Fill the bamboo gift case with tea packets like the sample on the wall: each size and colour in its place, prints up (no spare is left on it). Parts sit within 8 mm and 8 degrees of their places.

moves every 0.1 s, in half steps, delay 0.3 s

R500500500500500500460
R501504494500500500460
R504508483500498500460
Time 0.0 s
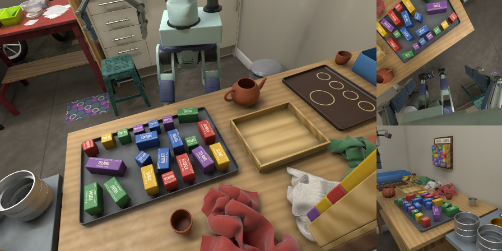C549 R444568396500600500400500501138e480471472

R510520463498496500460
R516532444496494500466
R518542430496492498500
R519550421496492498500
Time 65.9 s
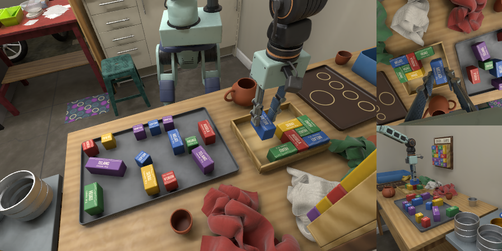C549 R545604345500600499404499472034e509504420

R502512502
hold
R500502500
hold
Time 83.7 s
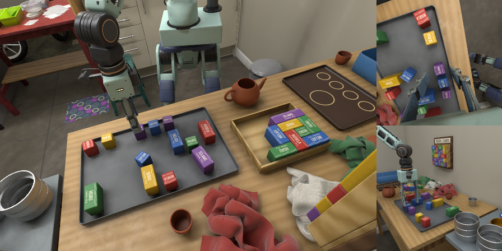C549 R448615360500600499469501595057e476494426

R498508498500498500500
R498516498
R498526498500498500500
R500532500500498500500
R500530500
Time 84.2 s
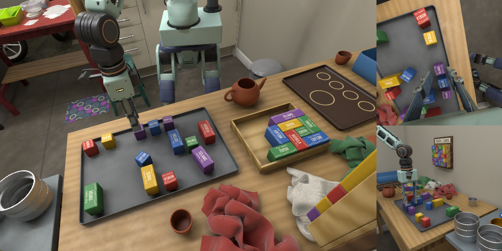C549 R448616360500600499468501595044e476495426

R500520500
R500510500
hold
hold
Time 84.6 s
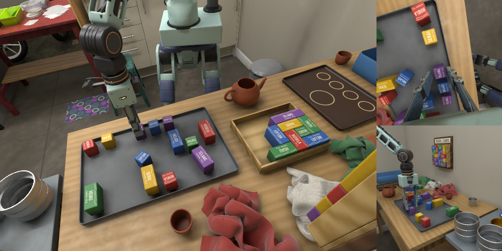C549 R448622359500600499467501594044e475498423

hold
R500500500500500502487
hold
hold
hold
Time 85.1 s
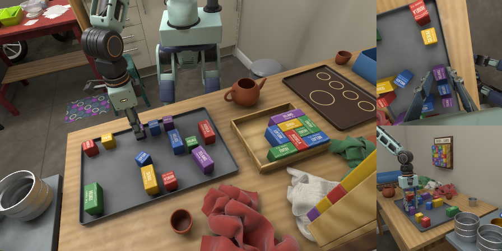C549 R448623359500600499467501594044e475498423

R500492500
R500478500500500500496
R500456500
R502432500
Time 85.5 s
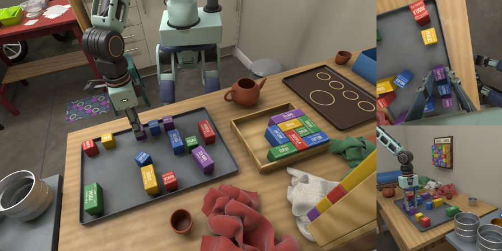C549 R448623359499600499467500594034e476498423

R522426496
R553434490
R581456485
R598474479
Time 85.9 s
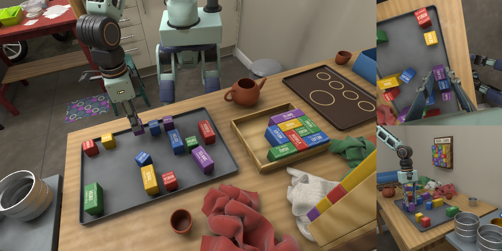C549 R448614359499600499467500594034e477494427

R606488478
R608496478500500498500
R608500478
R606500478
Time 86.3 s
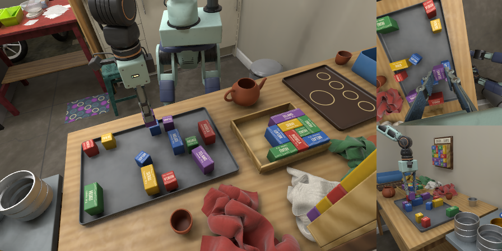C549 R463604356499600499467500594034e484490430

R608500478
R608500478
R606500478
R606502480
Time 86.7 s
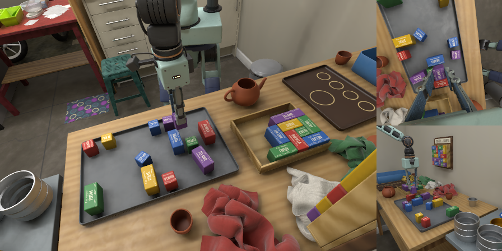C549 R487603351499600500467500594034e494492429

R606500480
R608500478500502498500
R608504478
R604508478
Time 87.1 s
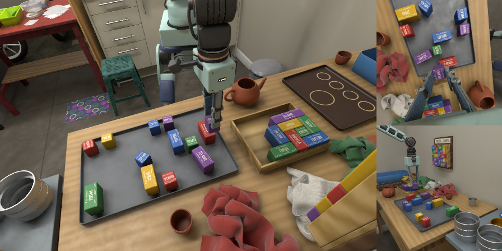C549 R510603346499600500467500595034e504496426

R600512481
R585518482
R561520487
R531520492
